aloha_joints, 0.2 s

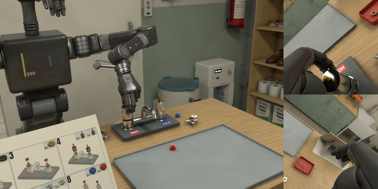R joints 138 4 -75 65 -90 107 -118, 435 39 1341, 0 0 -100, 100 0 0, 96, tips 15 -12 123, 21 106 124, 4 106 125, -13 107 122, -28 104 102. L joints 113 66 -111 123 63 -62 61, 467 258 953, 0 0 -100, -100 7 0, 36, tips 14 -20 124, 24 -72 125, 6 -71 125, -10 -43 56, -22 -42 51. Torso joints 262. Camera 1453 -177 1402, -84 43 -34, 46 88 -4
[1.974, 1.145, -1.932, 2.140, 1.098, -1.087, 1.062, 0.38, 0.014, -0.020, 0.124, 0.024, -0.072, 0.125, 0.006, -0.071, 0.125, -0.010, -0.043, 0.056, -0.022, -0.042, 0.051, 2.415, 0.063, -1.316, 1.128, -1.567, 1.864, -2.062, 1.00, 0.015, -0.012, 0.123, 0.021, 0.106, 0.124, 0.004, 0.106, 0.125, -0.013, 0.107, 0.122, -0.028, 0.104, 0.102, 0.262]

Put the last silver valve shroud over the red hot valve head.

[1.952, 1.144, -1.937, 2.142, 1.071, -1.074, 1.077, 0.23, 0.016, -0.034, 0.121, 0.023, -0.064, 0.123, 0.006, -0.065, 0.123, -0.010, -0.043, 0.056, -0.021, -0.042, 0.051, 2.415, 0.063, -1.316, 1.128, -1.566, 1.864, -2.061, 1.00, 0.015, -0.012, 0.123, 0.021, 0.106, 0.124, 0.004, 0.106, 0.125, -0.013, 0.107, 0.122, -0.028, 0.104, 0.102, 0.262]
